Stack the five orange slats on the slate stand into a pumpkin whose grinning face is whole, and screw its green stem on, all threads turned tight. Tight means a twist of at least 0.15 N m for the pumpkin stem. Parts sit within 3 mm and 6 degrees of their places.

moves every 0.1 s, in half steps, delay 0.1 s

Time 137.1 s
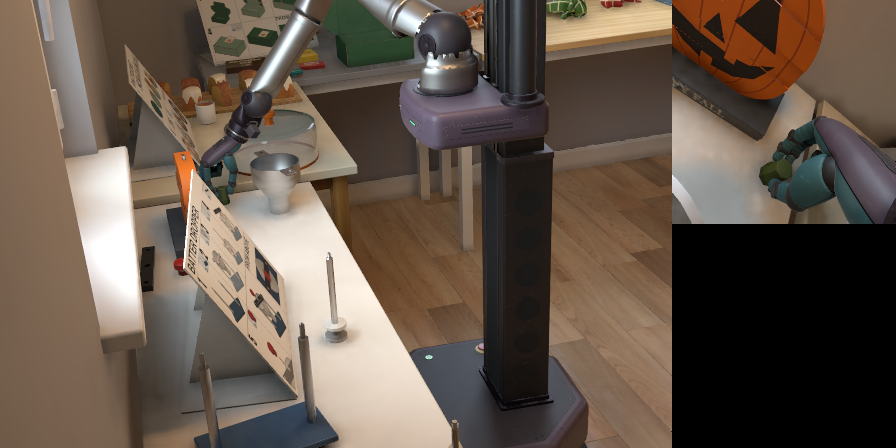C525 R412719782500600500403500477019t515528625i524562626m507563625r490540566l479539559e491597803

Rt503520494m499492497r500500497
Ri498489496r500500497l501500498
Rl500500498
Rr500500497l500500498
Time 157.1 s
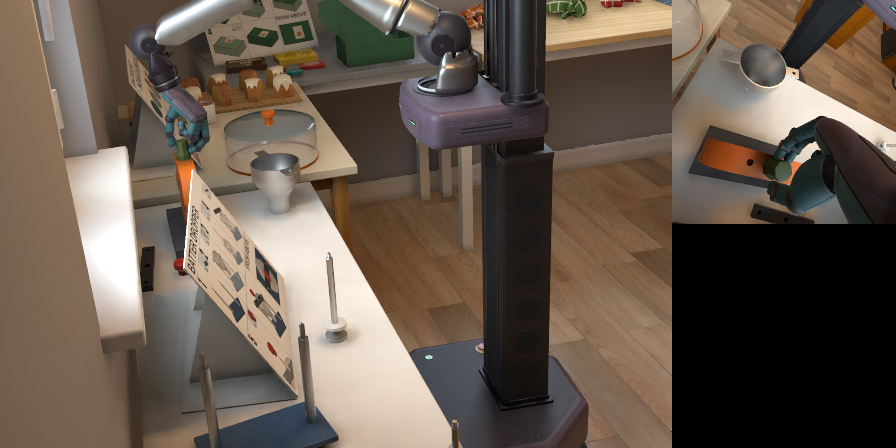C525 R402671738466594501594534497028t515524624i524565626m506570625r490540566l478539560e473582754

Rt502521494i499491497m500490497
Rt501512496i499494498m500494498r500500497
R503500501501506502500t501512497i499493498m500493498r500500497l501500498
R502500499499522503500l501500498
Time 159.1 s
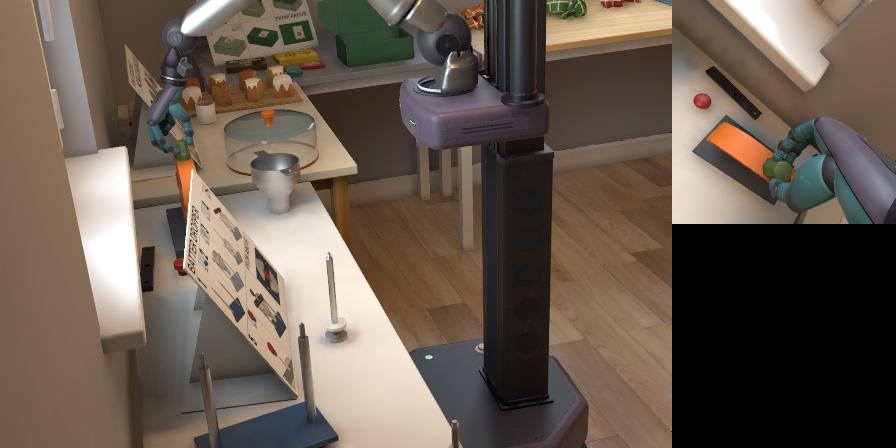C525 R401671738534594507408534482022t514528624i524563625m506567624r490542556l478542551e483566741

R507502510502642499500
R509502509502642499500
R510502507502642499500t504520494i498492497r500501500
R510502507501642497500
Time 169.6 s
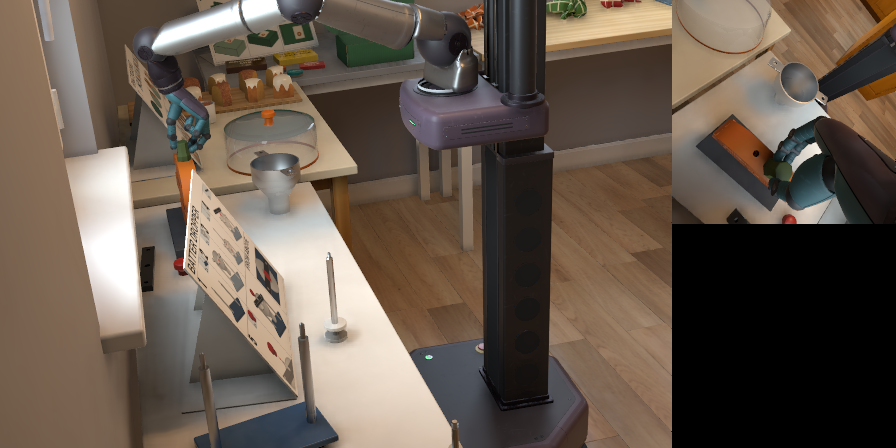C525 R402672739467594493591534522021t515529625i524563625m507568626r490542556l478542551e475591707

R502502495496558502500t500513496i499495498m500493498
R501500497497530504500t500501500i500499500m500499500
Rt500498500i500502500m500502500
Rt500496500i500504500m500504500
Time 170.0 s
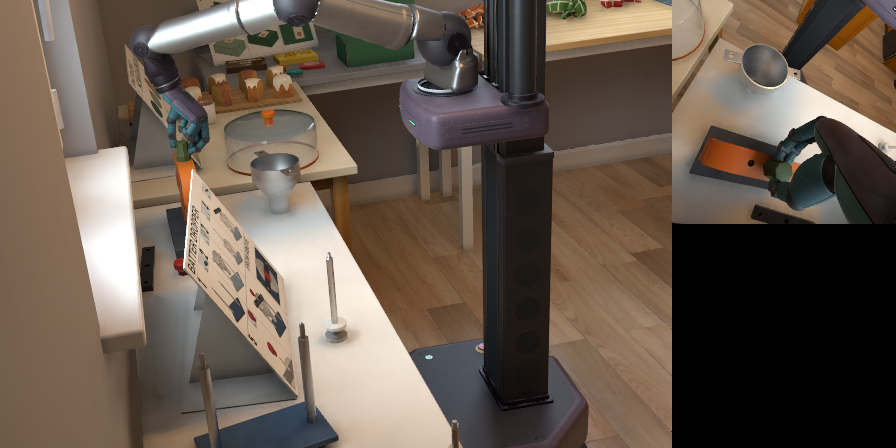C525 R402672738466594502594534498024t515527625i524564625m507568626r490542556l478542551e474591709

R501502497498500501500t500496500i500505500m500505500
R502500499m500502500
hold
R502498504m500499500
R502498504500492500500t500497500i500504500m500501500r500500503l500499503
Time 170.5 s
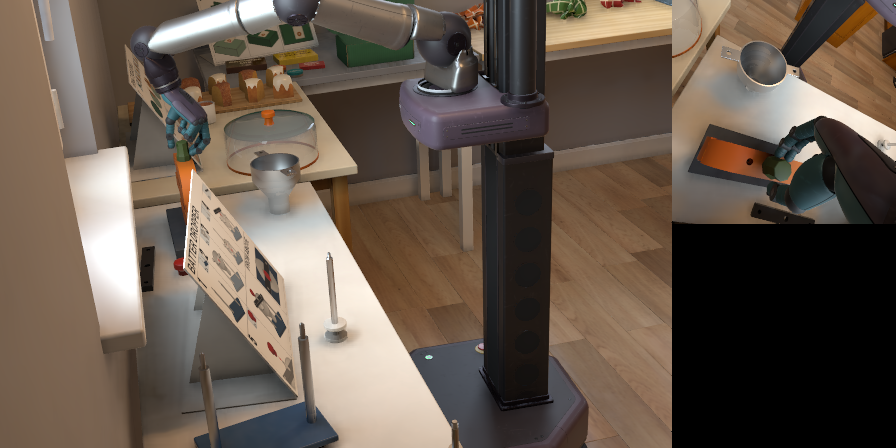C525 R402672738465594501594535497032t515523625i524568625m507572626r490542556l478542551e474591709

R502496504500478500500r500499504
R502496504500454500500t500498500r500497504l501498506
R501498506500422500500r500499505l500499503
R500498509500396500500l500500503e517488479
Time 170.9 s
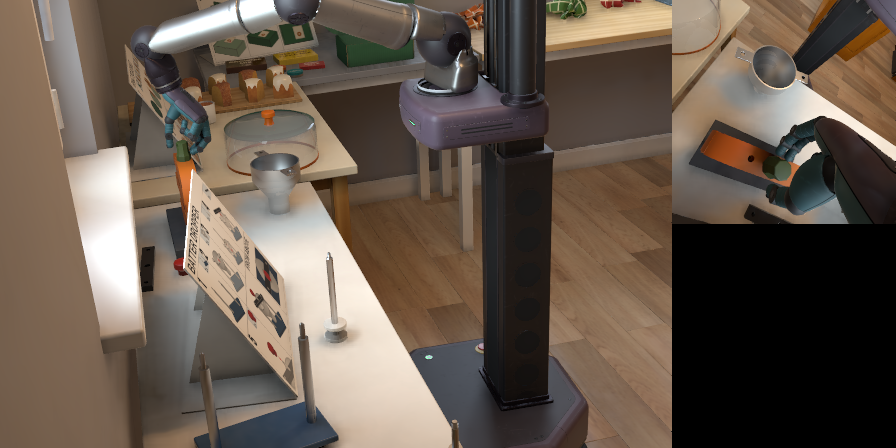C525 R402672738466594492592535521037t515521625i524572625m507573626r490540561l478540556e475590708

R500498509502378499500r500500504l500500502
R499498507502368499500
R496498506502364499500r500500502
R495498504502364499500l501500501
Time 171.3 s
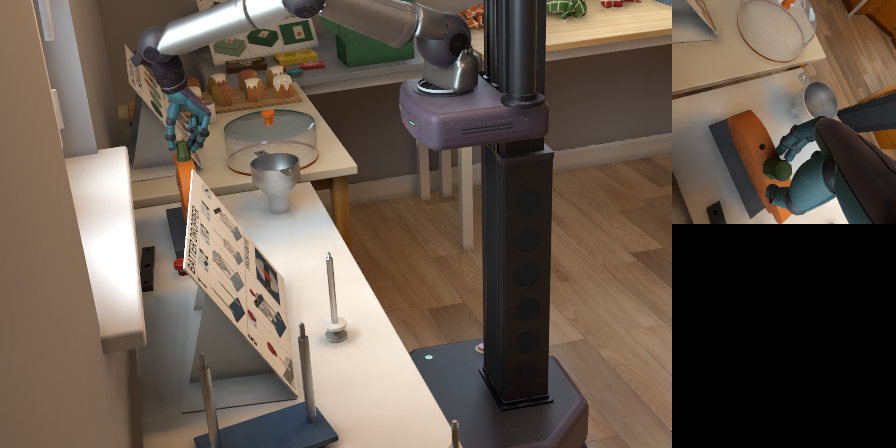C525 R401672738481594471551534579037t515521625i524572625m507573626r490540565l478540558e480585705

R495498504502364499500r500500501
R495498503500364500500
R494498501500364500500l500499501
R495498498500364500500
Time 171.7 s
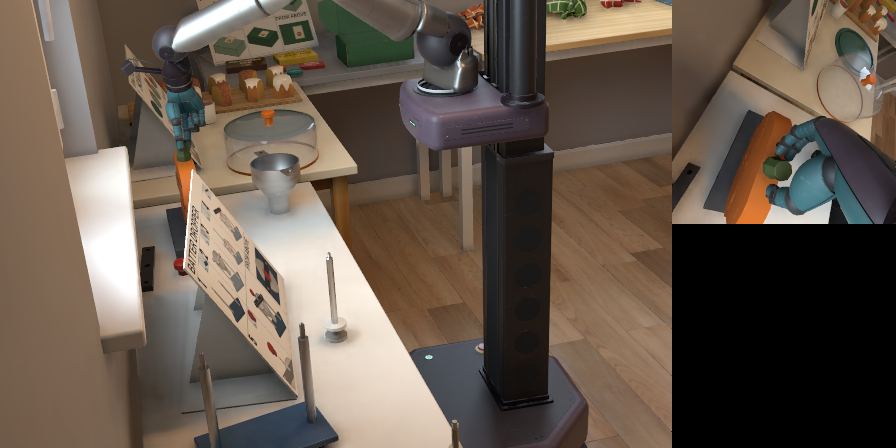C525 R401672738506594466486534593037t515521625i524572625m507573626r490540566l479540559e483578707

R496498497501364502500
R496498497501364502500
R498498496501362502500
R500498496501366502500t500504499i500498500m500498499e495476593
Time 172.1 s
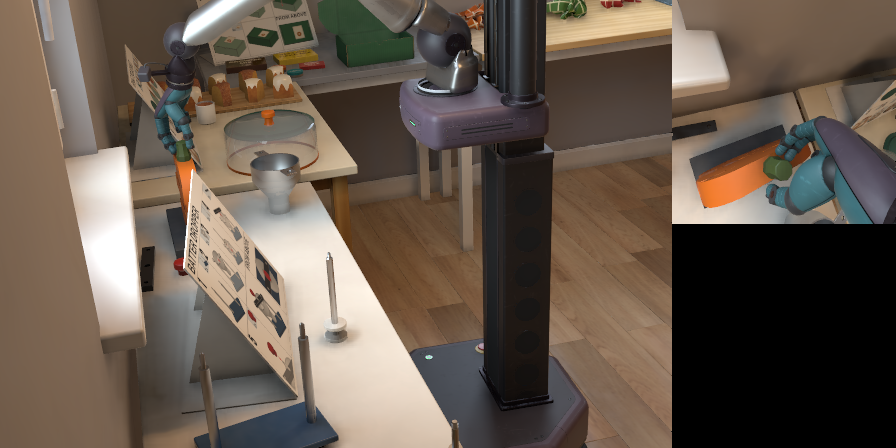C525 R401672738531594485417535543037t515521625i524572625m507573626r490540566l478539560e484568723

R500498496500372500500t501510498i499496499m499495498r500500499l501500499
R500498496500388500500t500504499i500498499m500498499r500501500l501500500
R501496497498414501500t500508498i499496499m500496499r500501498l500500499
R502498499498444501500t500499500i500500501m500501500r500500501l500500501
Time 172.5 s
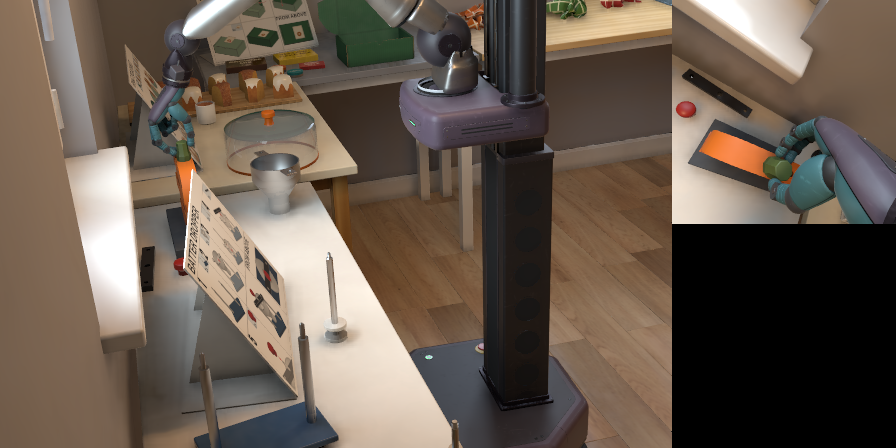C525 R401672738534594509408535480027t515527624i524569625m506569624r490541565l479539559e483566737

R502498499498472501500t500506499i500497500m500498500r500500499l500500499
Rt500506499m500498500r500500497l501500497
Rt499497501i500501500m500500501r500500501l500500501
Rt499495501r500500502l500500501
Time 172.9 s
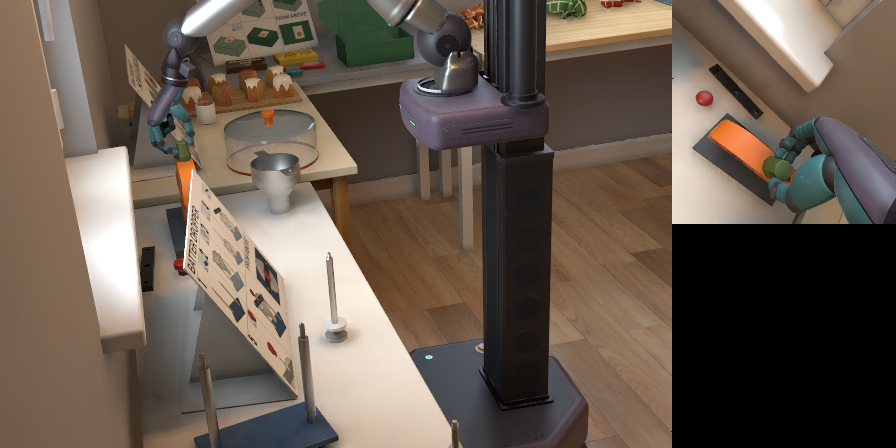C525 R401672738532594512412534468024t516528624i524567625m506568624r490540564l479539557e483566740

Rt499495501m500502501r500500502
R503498501500500500500t500499500i500496500m500496500
Rt500501500
Rm500495500
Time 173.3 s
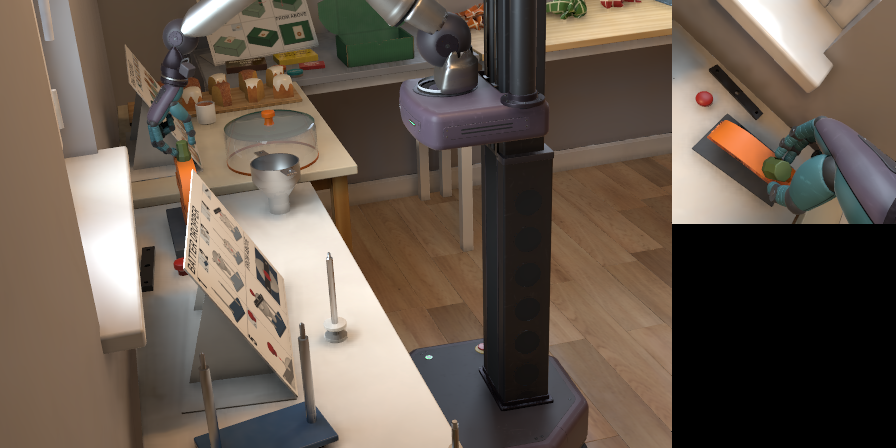C525 R401672738532594512411534468028t515524624i523566625m506567625r490540566l479539559e483566740

Ri500496500m500501500
Rt500505499i500499500m500498499
Rt500508498i500498499m500496498r500500498l500501499
Rt500508499i499497499m500495499r500500497l501501498
Rt501508499i499495499m500494499l501500497
R503500501500508500500t501508498m500493498r500500497l501500498
